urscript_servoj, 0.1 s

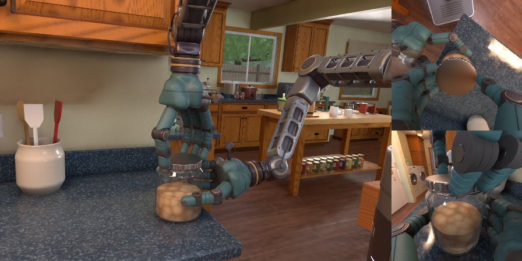R joints 52 71 24 119 105 49 -120, 683 -60 75, 71 69 -10, 70 -72 1, 129, tips 0 -82 232, 37 75 234, 0 75 234, -37 76 234. L joints -1 52 32 93 -51 61 -45, 683 -56 185, 1 1 -100, 22 97 1, 118, tips 0 71 232, 37 -66 235, 0 -75 234, -37 -67 234. Torso joints 233. Camera 352 739 426, 33 -92 -19, -94 -35 6
servoj([0.9062, 1.2416, 0.4220, 2.0799, 1.8239, 0.8624, -2.0933]) # right
rq_move(92) # right
set_thumb([0.000, -0.082, 0.232]) # right
set_index([0.037, 0.075, 0.234]) # right
set_middle([0.000, 0.075, 0.234]) # right
set_ring([-0.037, 0.076, 0.234]) # right
servoj([-0.0095, 0.9053, 0.5559, 1.6226, -0.8983, 1.0724, -0.7926]) # left
rq_move(106) # left
set_thumb([0.000, 0.071, 0.232]) # left
set_index([0.037, -0.066, 0.235]) # left
set_middle([0.000, -0.075, 0.234]) # left
set_ring([-0.037, -0.067, 0.234]) # left
set_torso([0.233])

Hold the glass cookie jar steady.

servoj([0.9048, 1.2437, 0.4206, 2.0753, 1.8169, 0.8602, -2.0875]) # right
rq_move(111) # right
set_thumb([0.000, -0.060, 0.232]) # right
set_index([0.037, 0.063, 0.234]) # right
set_middle([0.000, 0.063, 0.234]) # right
set_ring([-0.037, 0.063, 0.234]) # right
servoj([0.0380, 0.9347, 0.6235, 1.6200, -0.9548, 1.1012, -1.1972]) # left
rq_move(124) # left
set_thumb([0.000, 0.051, 0.230]) # left
set_index([0.037, -0.060, 0.234]) # left
set_middle([0.000, -0.055, 0.233]) # left
set_ring([-0.037, -0.060, 0.233]) # left
